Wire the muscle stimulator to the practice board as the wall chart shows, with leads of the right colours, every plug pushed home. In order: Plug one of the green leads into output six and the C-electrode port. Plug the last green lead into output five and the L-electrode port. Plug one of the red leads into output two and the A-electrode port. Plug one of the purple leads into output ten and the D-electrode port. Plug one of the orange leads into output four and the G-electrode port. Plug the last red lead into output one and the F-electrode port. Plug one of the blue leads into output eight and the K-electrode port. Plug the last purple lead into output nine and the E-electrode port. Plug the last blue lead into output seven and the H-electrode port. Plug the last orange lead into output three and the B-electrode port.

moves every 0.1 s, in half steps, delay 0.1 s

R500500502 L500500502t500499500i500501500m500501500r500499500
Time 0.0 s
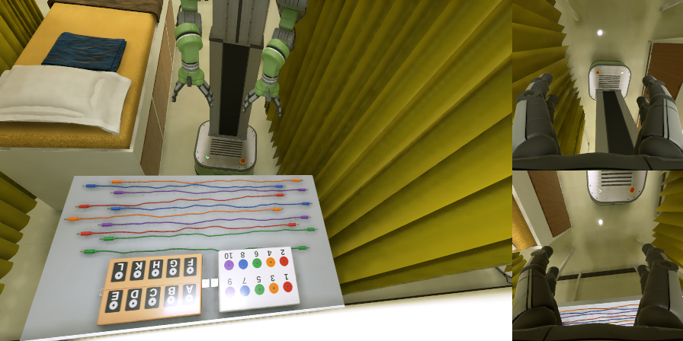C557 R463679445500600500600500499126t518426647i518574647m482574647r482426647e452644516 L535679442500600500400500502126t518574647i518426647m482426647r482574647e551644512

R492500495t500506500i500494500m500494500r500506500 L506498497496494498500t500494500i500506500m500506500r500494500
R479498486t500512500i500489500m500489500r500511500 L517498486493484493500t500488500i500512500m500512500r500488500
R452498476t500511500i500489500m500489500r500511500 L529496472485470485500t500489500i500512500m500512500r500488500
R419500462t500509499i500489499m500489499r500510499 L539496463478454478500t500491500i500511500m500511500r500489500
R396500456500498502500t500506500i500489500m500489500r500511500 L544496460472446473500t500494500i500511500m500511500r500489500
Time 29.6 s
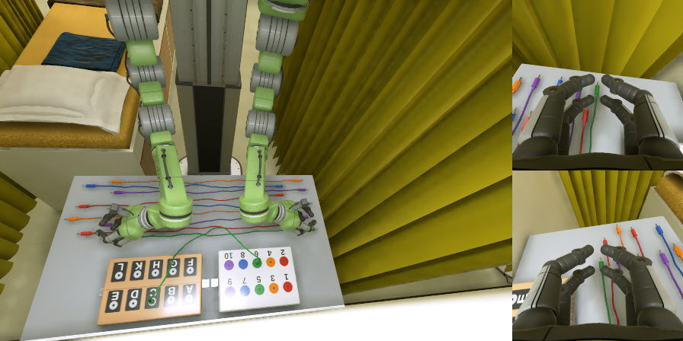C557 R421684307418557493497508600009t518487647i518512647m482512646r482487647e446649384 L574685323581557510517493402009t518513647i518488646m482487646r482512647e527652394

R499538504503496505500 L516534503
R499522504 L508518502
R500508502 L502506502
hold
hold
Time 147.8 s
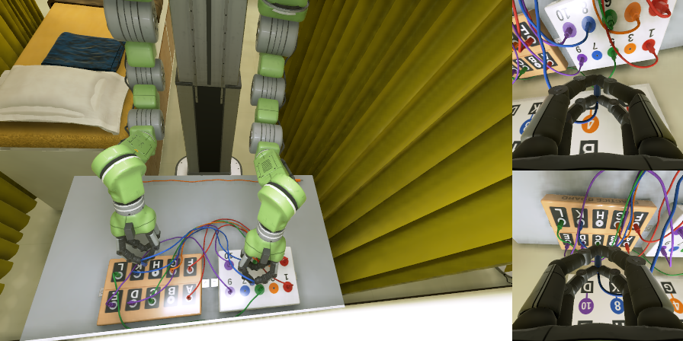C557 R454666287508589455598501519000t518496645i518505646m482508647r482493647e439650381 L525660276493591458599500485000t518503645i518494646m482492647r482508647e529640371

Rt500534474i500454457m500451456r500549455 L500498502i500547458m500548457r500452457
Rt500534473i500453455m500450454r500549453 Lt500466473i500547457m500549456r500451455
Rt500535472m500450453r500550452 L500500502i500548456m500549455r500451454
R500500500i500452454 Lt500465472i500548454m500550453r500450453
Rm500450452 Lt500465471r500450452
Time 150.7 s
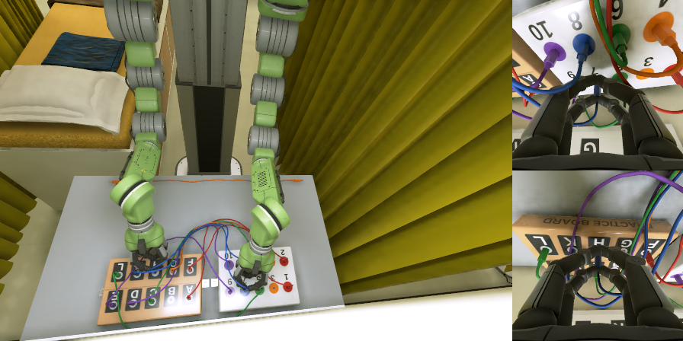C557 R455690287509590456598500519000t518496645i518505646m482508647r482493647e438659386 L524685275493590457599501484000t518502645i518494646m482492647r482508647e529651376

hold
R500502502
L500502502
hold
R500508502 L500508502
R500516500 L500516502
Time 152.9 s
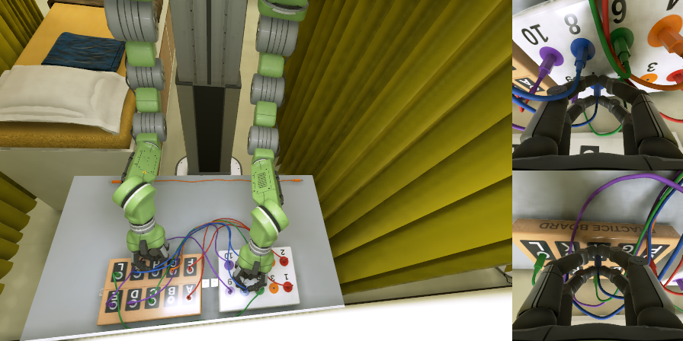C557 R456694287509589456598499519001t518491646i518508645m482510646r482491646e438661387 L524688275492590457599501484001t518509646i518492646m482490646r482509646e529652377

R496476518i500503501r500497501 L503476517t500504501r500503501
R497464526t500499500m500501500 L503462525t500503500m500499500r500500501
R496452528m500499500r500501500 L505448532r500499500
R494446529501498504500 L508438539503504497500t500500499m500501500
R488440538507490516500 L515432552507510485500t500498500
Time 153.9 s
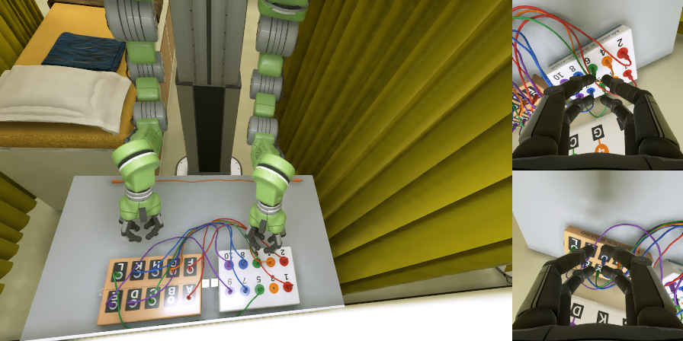C557 R448674304492594466591521537009t518488647i518513647m482512647r482487647e439652391 L533667298510594467592479466009t518513647i518488647m482488646r482513647e528649385

R457508567527468545500 L539502588527530459500
R457510567528468543500 L539508588529530459500
R457512567528468541500 L538516590533528460500
R455512566530470541500 L536520591535528460500
R455512566532470542500e494492540 L534522591535528460500e498498536
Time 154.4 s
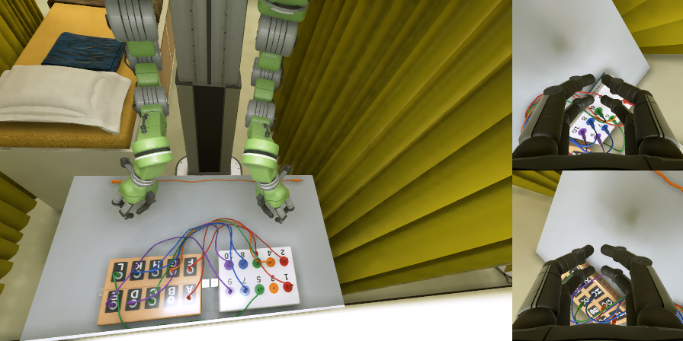C557 R436675321463591481563540567009t518488647i518513647m482512647r482487647e438647401 L544668322538591483567460437009t518513647i518488647m482488646r482513647e527647401

R457512567532470540500e494506538 L534524591535526462500
R457514567535470538500 L534526591537526463500
R457514569537472539500e489510543 L533528593539526463500
R458516571537472539500e487518544 L533528593540524464500
R458518571537474538500 L533530595542522464500
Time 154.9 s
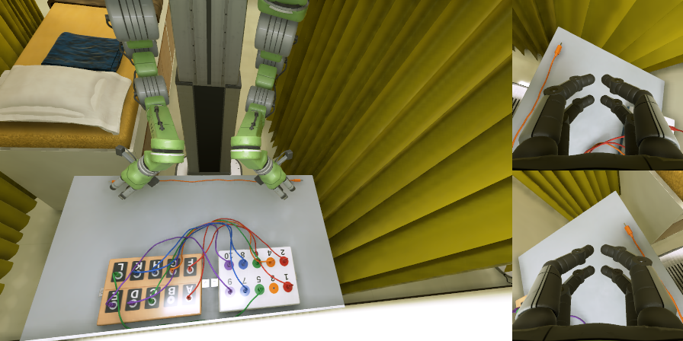C557 R424678339436576493527531591009t518488647i518513647m482512647r482487647e436647413 L554674346564577497535467412009t518513647i518488647m482488646r482513647e527649420

R459520569537476538500e479510551 L535532595544520464500e515508573
R460528565535476536500 L536538591542518468500
R468540555529482529500 L538550580534514475500
R477552542521490519500 L540560564524508483500
R487552524510496510500 L535560538512504490500
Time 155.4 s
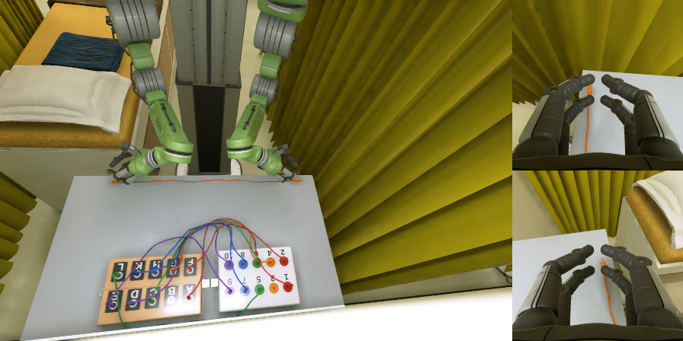C557 R413684356416554496499505600009t518488647i518513647m482512647r482487647e430650427 L564683370584554507512495401009t518513647i518488647m482488646r482513647e531651440

R494544509503498503500 L525548518
R498532502 L517534508
R498518502 L509520504
R500508502
L500502502
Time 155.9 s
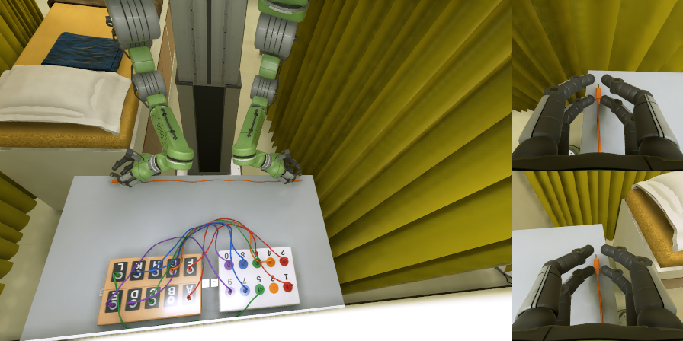C557 R411695359414550497497500600009t518488647i518513647m482512647r482487647e429655429 L570695376586550509510500401009t518513647i518488647m482488646r482513647e532656445

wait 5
R500500500 L500500500
hold
hold
hold
R496522501500492500500 L502520498
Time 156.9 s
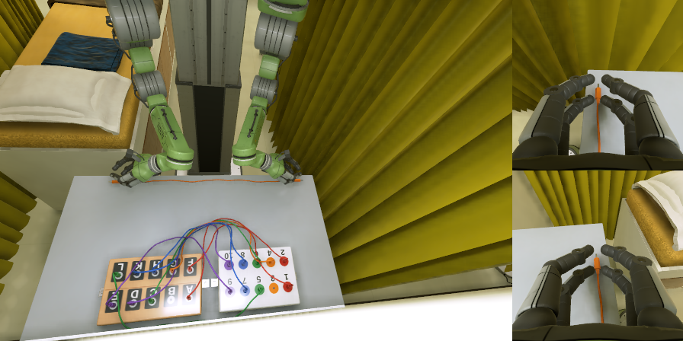C557 R411695359414550497497500600009t518488647i518513647m482512647r482487647e429655428 L570695376586550509510500400009t518513647i518488647m482488646r482513647e532656445

R492542500500486500500 L505540497
R490540500500490500500 L507540497
R490528500 L508530500
R490520500 L510520502
R492514500 L509512504
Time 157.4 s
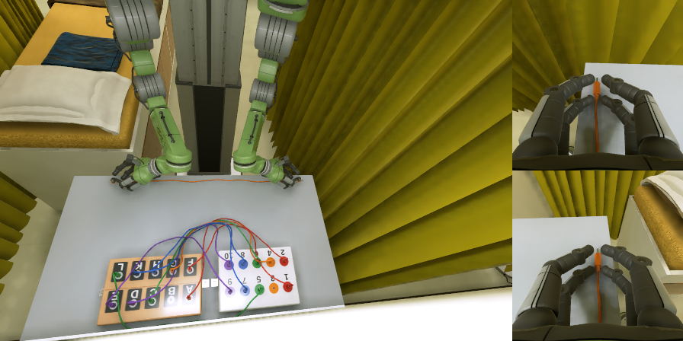C557 R409703359414550492490500600009t518488647i518513647m482512647r482487647e428659431 L572703375586550509510500401009t518513647i518488647m482488646r482513647e532659444

R493508503 L508504502
R491508502500500500500 L504504501
L502504500
Rm500501501r500499501 Lm500499501
Rt500505500i500495500m500497501r500503501 Lt500495500i500505500m500504501r500496501
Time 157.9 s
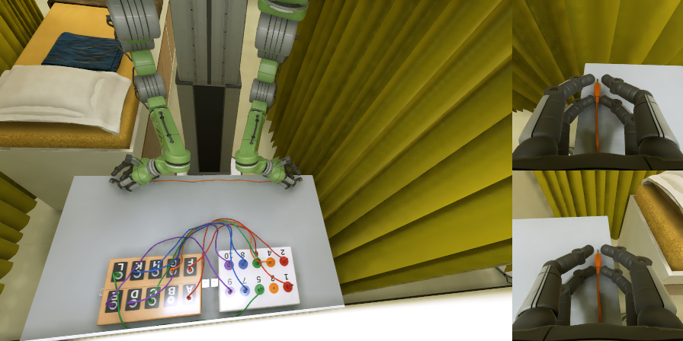C557 R408704359414550491490501599009t518488647i518513647m482511646r482489646e428660432 L573704375586550508510499400009t518513647i518488647m482488646r482512646e531660445

hold
Rt500506500i500494500m500496501r500504501 Lt500495500i500506500m500504500r500495500
Rt500505500i500494500m500500501r500501500 Lt500497499i500503499m500502499r500498499
Rt500505497i500492496m500491496r500509496 Lt500495498i500508496m500510496r500490496
hold
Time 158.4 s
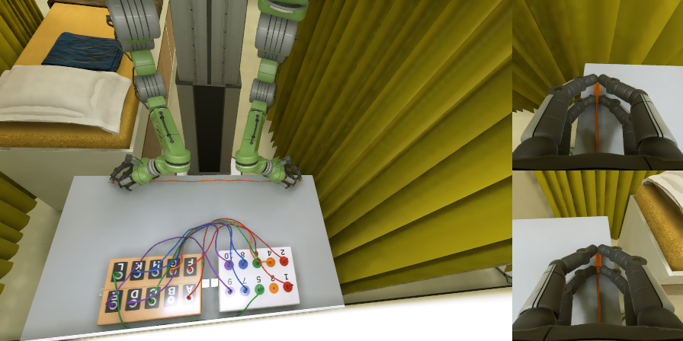C557 R408703359414550491490501599000t518494647i518507647m482510647r482490647e428660432 L573704375586550508510499400000t518507647i518493647m482490647r482510647e531660445

R496506501t500504498i500494497m500492498r500508498 L500502500t500497499i500505498m500507498r500493498
R498500502t500507497i500490496m500489496r500512496 L500496500t500494497i500509496m500511495r500489495
R498492502t500508497i500489495m500487495r500513495 L500488500t500493497i500510496m500512495r500487495
R498482502t500509496i500487494m500486494r500514494e500486502 L498480500t500492496i500511495m500513494r500486494e500498502
R502472500t500510496i500486494m500485494r500515493 L495472503t500492496i500512494m500514493r500485493
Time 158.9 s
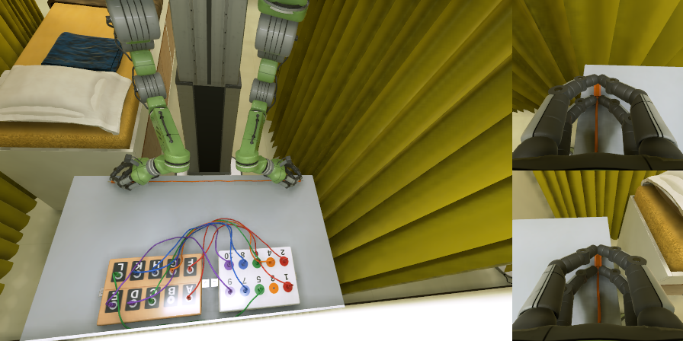C557 R407703358414550491490500599000t518494646i518506646m482509646r482492647e428660432 L573702375586550508510500400000t518506646i518495646m482491646r482508647e531660445

R508466502i500485493m500484493r500516493 L491464502t500491496i500514494m500516493r500484493
R511464504t500511495i500484492m500483492r500517492 L490464500t500490495i500515493m500517492r500483492
R512468502t500512494i500483491m500482491r500519491 L488468499t500489495i500516492m500518491r500482491
R510480500t500513494i500481490m500481490r500520490 L492480500t500488494i500517491m500520490r500481490
R504490501t500513493i500480489m500479489r500521489 Li500518490r500480489
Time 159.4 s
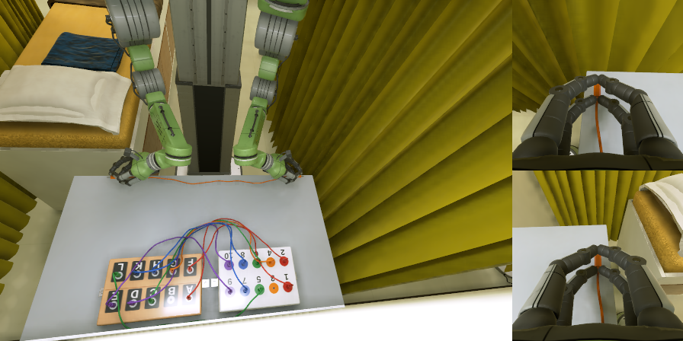C557 R409695359414550491490500599000t518495646i518506646m482508647r482492647e427655432 L571694375586550508510500400000t518506646i518495646m482491646r482508647e532657445

R500498502500500500500t500514493i500479489m500478489r500522489 L498498500t500487493i500519489m500522488r500478488
Rt500515492i500478488m500477488r500523488 Lt500486493i500520489m500523488r500477488
Rt500516492i500477487m500476487r500524487 Lt500485492i500521488m500524487r500476487e502490502
Rt500516491i500475486m500475486r500526486 Lt500484492i500523487m500525486r500475486
Rt500517491i500474485m500474485r500527485 Lt500484491i500524486m500527485r500474485
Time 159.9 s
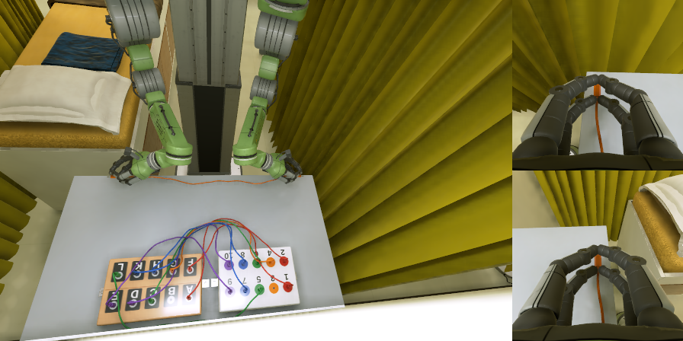C557 R410694359414550491490500599000t518496646i518506646m482508647r482492647e427655432 L571693375586550508510500400000t518506646i518495646m482492646r482508647e532657445

Rt500518490i500473484m500472484r500528484 Lt500483490i500525485m500528484r500473484
R503494495498502498500t500519489i500472483m500471483r500529483 L499494496498500502500t500482490i500526484m500529483r500472483
R509484486495504495500i500471482m500470482r500530482 L497484487493498503500t500481489i500527483m500530482r500470482
R516470473492510488500t500520488i500470481m500469481r500531481 L495468474482490506500i500528482m500531481r500469481
R523456458487518477500t500521487i500469480m500468480r500532479 L492452461468482514500t500480488i500529481m500532480r500468480
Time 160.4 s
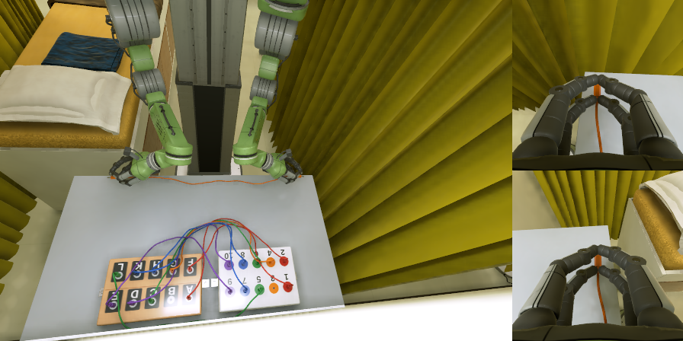C557 R411691357415552492492503600000t518496646i518506646m482508647r482492647e428655430 L570691373585552508511496401000t518505645i518495646m482492646r482508647e532656444

R527448449482522470500t500522487i500468479m500467479r500533479 L490446453459478518500t500479488i500530480m500533479r500467479
R529450449480522469500t500522486i500467478m500466478r500534477 L490448453457476519500t500479487i500531479m500534478r500466478
R529456451480524469500t500523486i500466477m500465477r500535477 L489452455457474521500t500478486i500532478m500535477r500465477
R529462451480524467500t500524485i500465476m500464476r500536475 L488458452459474522500t500477486i500533477m500536476r500464476
R529466449480524467500t500524484i500464474m500463474r500537474 L488462450459472522500t500477485i500534476m500537475r500464475
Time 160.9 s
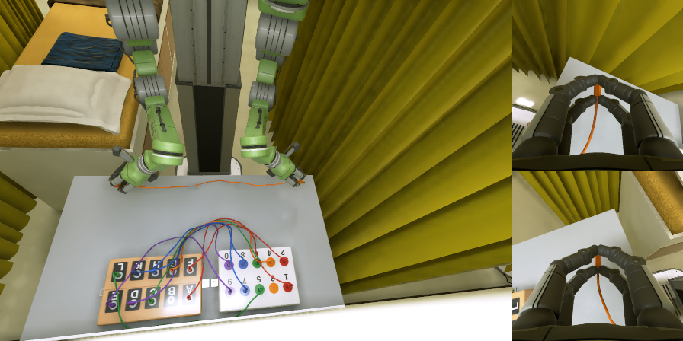C557 R419680343431573498516518597000t518496646i518506646m482508647r482492647e434649417 L567678360573568503536465414000t518505645i518495645m482492646r482508647e530655434

R532470447480524467500t500525484i500463474m500462474r500538473 L487468446459472522500t500476485i500535475m500538474r500463474
R534474446478524467500t500526483i500463473m500461472r500539472 L485472444459470522500t500475484i500536474m500539473r500462473
R534476446478524467500t500526482i500462471m500460471r500540470 L483474443460470524500t500475483i500536472m500539471r500461471
R534476446478524467500t500527482i500461470m500460470 L482474441462470525500t500474483i500537472m500540470r500460470
R534476446478524467500t500528481i500460469m500459469r500541468 L482474441462468525500t500473482i500538471m500541469r500459469
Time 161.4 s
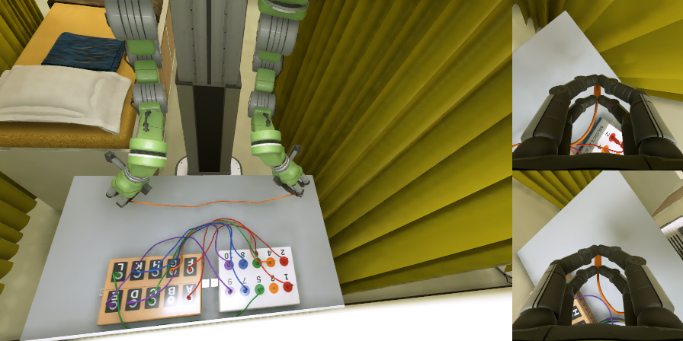C557 R428674330453588496542526587000t518496646i518506646m482508647r482492647e438644402 L563672346560580494563449441000t518505645i518495645m482492646r482508647e529654420

R536476446478524467500t500528480i500459468m500458467r500542467 L482476441464468525500t500473481i500539470m500542468r500458468
R536478446478526467500t500529480i500458467m500457467r500543466 L482474439464468527500t500472481i500540469m500543467r500458467
R536478444478526467500t500529479i500458466m500456465r500544465e499504457 L480474439466468527500t500471480i500540468m500543466r500457466e506490450
R536478444478524467500t500530478i500457464m500456464r500544463e498502463 L480474439465468529500t500471479i500541466m500544464r500456464e508484455
R538480445478524467500i500456464m500455463r500545463 L479476436467468530500t500470479i500542465m500545463r500455463
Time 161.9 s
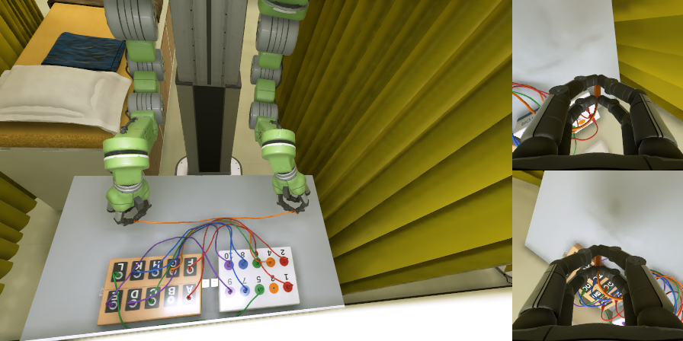C557 R438669314480597486568524569000t518497645i518506646m482508647r482492647e438643390 L558665328543588481587454481000t518504645i518495645m482492646r482508647e530652405

R538484445478526467500t500531477i500456462m500454462r500546461e497518465 L479478436469466530500t500470478i500542464m500546462r500455462e504498470
R541488441479526465500t500532476i500455461m500454460r500546460 L480482432469466532500t500469478i500543463m500546461r500454461
R543492440478524467500i500454460m500453460r500547459 L478486430470468535500t500468476i500544461m500547459r500453459
R548496430478522469500t500533475i500454459m500452458r500548458 L476490419473470533500i500544460m500548458r500453458
R554502419480520471500t500533474i500453457m500452457r500548456 L473496406478472528500t500467475i500545459m500548457r500452457
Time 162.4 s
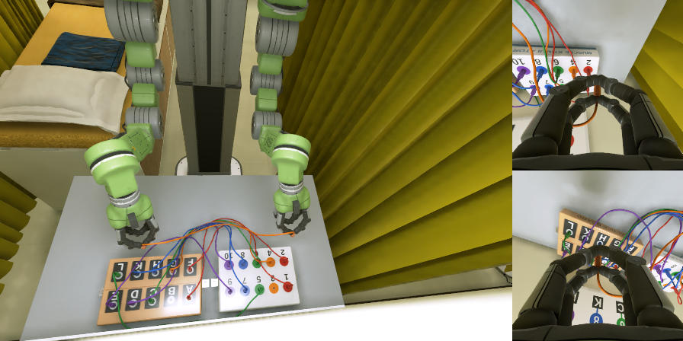C557 R452665295507594468589509545000t518497645i518506646m482508647r482492647e438648380 L551660307523591465596485524000t518504645i518495645m482492646r482508647e532650392

R557502414484516478500t500534473i500452456m500451455r500549455 L472500400483480521500t500467474i500546458m500549456r500452456
R557502416490510488500i500452455r500549454 L475500407t500466474i500546457m500549455r500451455
R548500428t500535472i500451454m500450453r500550453 L480500422495500503500t500466473i500547455m500550453r500450453
R536500446i500451452m500450452r500550451 L482500441
R526498467 L488500463
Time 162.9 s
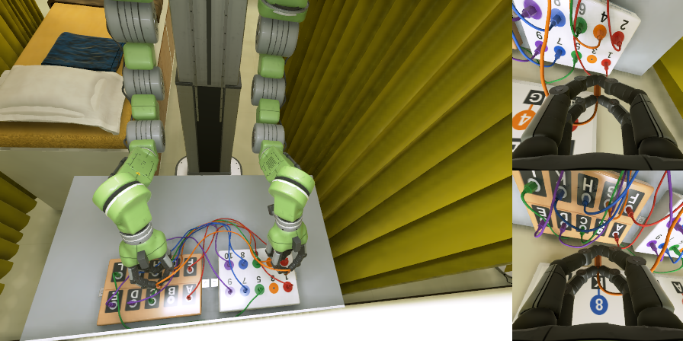C557 R466665273515590459594500535000t518497645i518506646m482508647r482492647e442646366 L545661282516590459593500536000t518504645i518495645m482492646r482508647e532645375

R516498483i500451453r500550452 L492500480
R506500493 L496500491t500466473
R502500498
hold
R500500502
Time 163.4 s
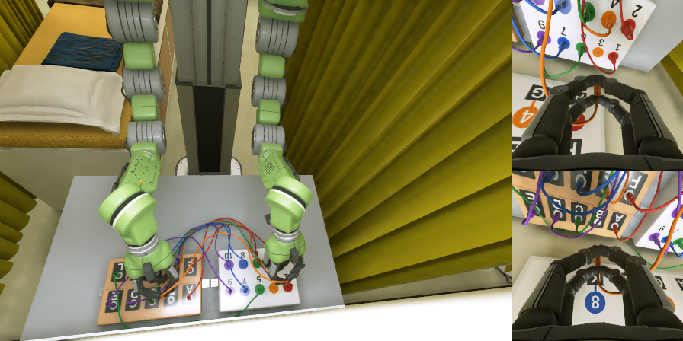C557 R469665268515590458594500535000t518497645i518506646m482508647r482492647e445643363 L543661277516590458593500536000t518504645i518495645m482492646r482508647e531642371

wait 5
R499496504 L499498504
hold
R499498504
hold
hold
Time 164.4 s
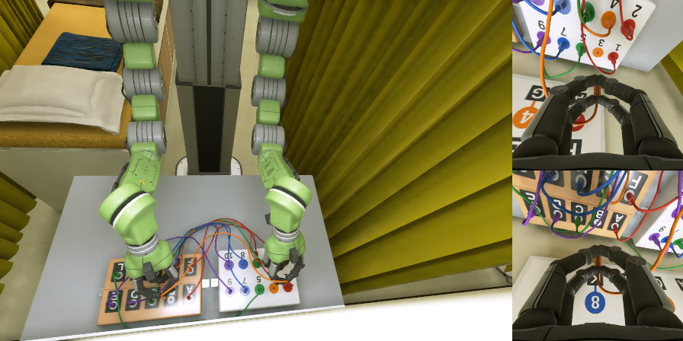C557 R469666269515590458594500535000t518497645i518506646m482508647r482492647e445643363 L543661277516590458594500535000t518504645i518495645m482492646r482508647e531642371

R500502502 L499512496
R500508502 L498530491500498502500
R499512504 L497548493
R499512504 L498556498
R499512504 L500560502
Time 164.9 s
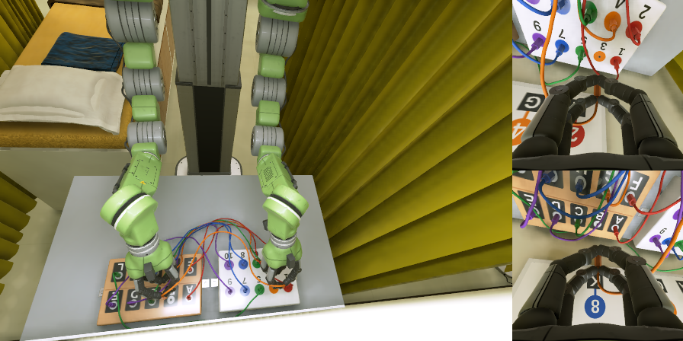C557 R469668269515590458594500535000t518497645i518506646m482508647r482492647e444644363 L543669276515590459593501536000t518504645i518495645m482492646r482508647e531644372

R499516504 L499558504
R499534504 L499552504
R500552502 L499538504
R500562502 L499526504
R500558502 L501516504
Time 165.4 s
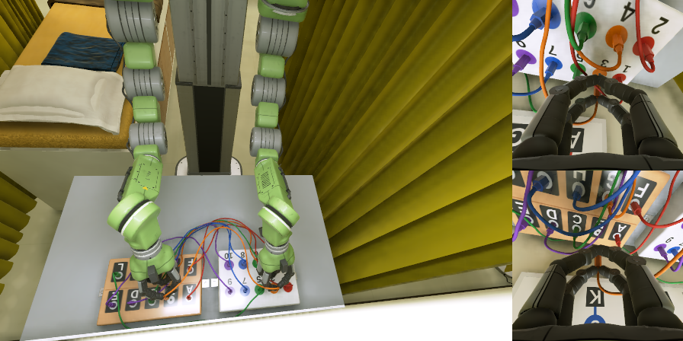C557 R469677269515590458594500535000t518497645i518506646m482508647r482492647e444648365 L543682276515590458593501536000t518504645i518495645m482492646r482508647e531650375

R499550504 L502508509
R499538504 L503502513
R499526504 L504500511
R500516502 L501500506
R500510502 L499502504
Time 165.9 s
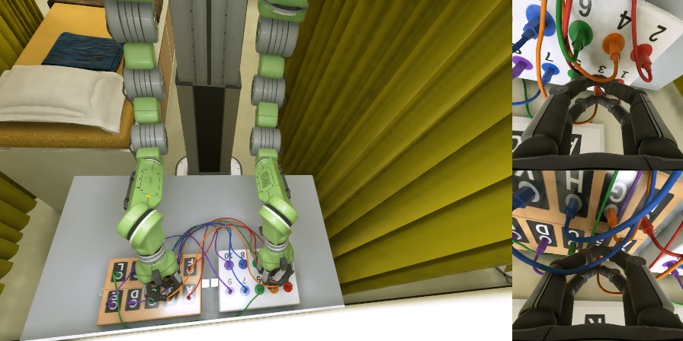C557 R469688269515590458594500535000t518497645i518506646m482508647r482492647e443652368 L543684277515590458593501536000t518504645i518495645m482492646r482508647e531652377

R500508502 L500504502
R500508502 L500506502
R500506502 L500506502
R500504502
hold
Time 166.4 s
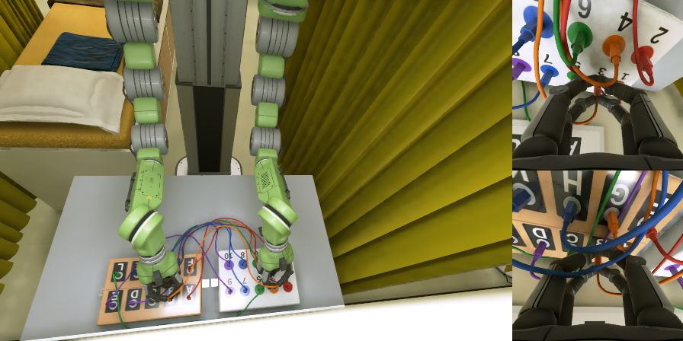C557 R469690269516589458594500535000t518497645i518506646m482508647r482492647e443653368 L543685277515590458593501536000t518504645i518495645m482492646r482508647e531653377

hold
R500508502 L500508502
R500516502 L500516502
R500522502 L500520502
R500526502 L500522500
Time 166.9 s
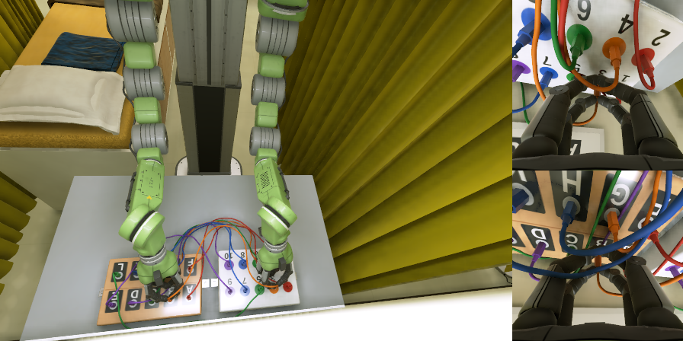C557 R469691269516589457594500535000t518497645i518506646m482508647r482492647e443653369 L543687278516589458593501536000t518504645i518495645m482492646r482508647e531653378

R500526500 L500526500
R498532500 L500532500
R498538500 L500536500
R498542502 L500536498
R498542502
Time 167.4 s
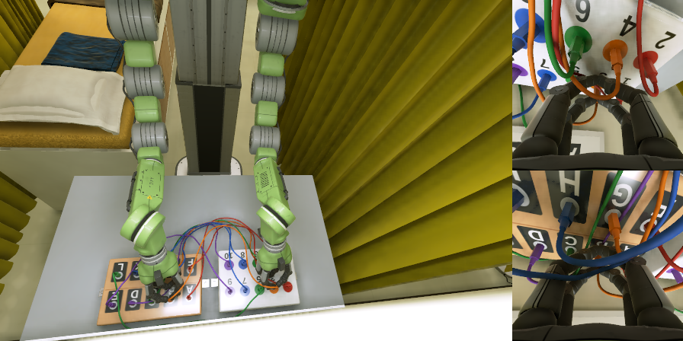C557 R469693269516588456593501536000t518497645i518506646m482508647r482492647e443654369 L543688277516588456593501536000t518504645i518495645m482492646r482508646e531654378

hold
hold
R498524500t500532475i500454459m500452458r500547458 L500524500t500469477i500544461m500547459r500453459
R500514502t500518488i500470480m500468479r500531479 L500514502t500483489i500528481m500532479r500469479
R500506502t500498499i500496497m500494496r500506496 L500506502t500501499i500503497m500506496r500494496
